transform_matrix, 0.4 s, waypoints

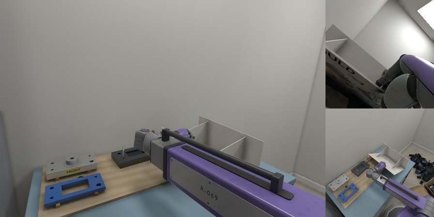R 606 -14 141, 12 -68 -72, 13 -71 69, 0, tips 15 41 122, 23 54 121, 5 54 123, -8 28 65, -17 31 57. Base. Camera -63 308 473, 94 -27 -23, -27 -96 4
matrix: 0.984 0.132 0.123 0.606 0.180 -0.707 -0.683 -0.014 -0.003 0.694 -0.720 0.141; gripper: 0.000; thumb: 0.015 0.041 0.122; index: 0.023 0.054 0.121; middle: 0.005 0.054 0.123; ring: -0.008 0.028 0.065; little: -0.017 0.031 0.057
base: 0.000 0.000 0.000

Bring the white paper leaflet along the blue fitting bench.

matrix: 0.984 0.148 0.102 0.615 0.180 -0.815 -0.550 -0.057 0.002 0.559 -0.829 0.197; thumb: 0.019 0.067 0.108; index: 0.021 0.044 0.117; middle: 0.005 0.041 0.116; ring: -0.009 0.029 0.064; little: -0.016 0.031 0.058
